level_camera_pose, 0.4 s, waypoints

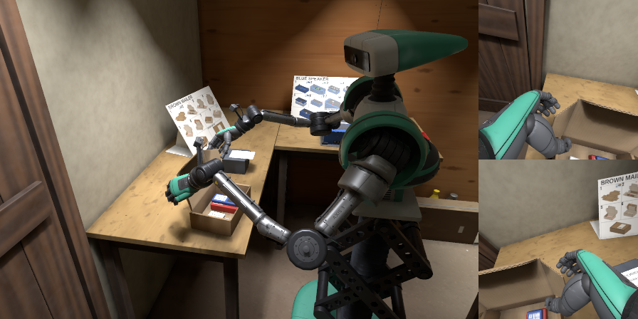R -101 589 1174, -37 72 -58, -72 18 67, 60, tips 15 10 125, 21 87 124, 4 83 126, -12 82 122, -27 87 110. L -186 588 913, 3 72 70, 98 -17 13, 60, tips 15 -10 124, 21 -87 124, 4 -83 125, -12 -84 122, -28 -85 110. Base. Camera 1572, -1 46 89, 100 1 0
R475647544463572442428518567060t500500500i500500500m500500500r500500500l500500500 L453647478503572570598483513060t500500500i500500500m500500500r500500500l500500500 B500500500

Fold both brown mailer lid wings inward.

R476641552478581446413508548061t500498500i500498501m500502500r500503500l500501500 L449641471512581557599494489061i500501501m500498500r500499500l500498499
